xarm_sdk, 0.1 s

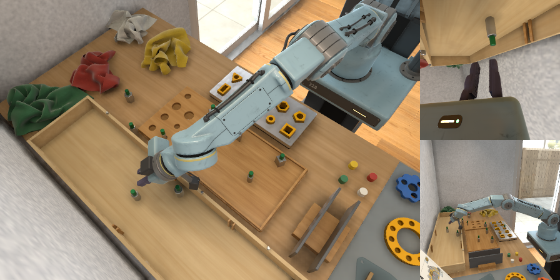R 853 -149 103, 52 -48 -71, 66 75 -1, 19. Base. Camera 918 157 737, -35 -36 -87, -68 73 -3
arm.set_servo_cartesian([853.3, -149.0, 102.9, -178.8, 45.1, 139.2])
arm.set_gripper_position(219)
base.move(0.0, 0.0, 0.0)

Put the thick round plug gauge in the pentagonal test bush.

arm.set_servo_cartesian([876.1, -151.6, 95.5, -179.9, 47.1, 136.8])
base.move(0.0, 0.2, 0.0)
